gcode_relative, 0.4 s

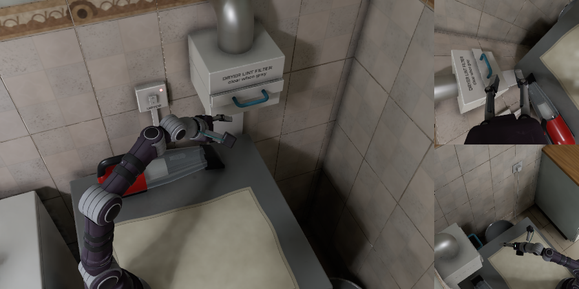R 335 189 354, 70 36 -62, -26 -68 -68, 32. Camera 106 -420 1044, 21 62 -75, 94 -33 -1

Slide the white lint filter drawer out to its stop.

G91 G1 X12.2 Y25.8 Z1.2 A-1.5 B-6.4 C6.7 S32.2
